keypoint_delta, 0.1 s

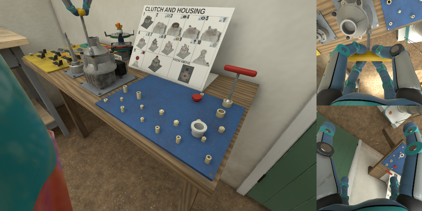R 394 -213 -61, 0 100 0, -68 0 73, 126, tips 0 -73 123, 72 0 123, 0 72 123, -72 0 123. L -223 26 477, -1 100 1, 97 1 -23, 18, tips 0 15 122, 16 0 122, 0 -17 122, -16 0 122. Base. Head 47 37. Camera 1088, 0 61 79, 100 0 0

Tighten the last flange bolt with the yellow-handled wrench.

R500500500 L499499499487500516515501486t498483490i482506489m492520489r524505485 B500500500 E500500
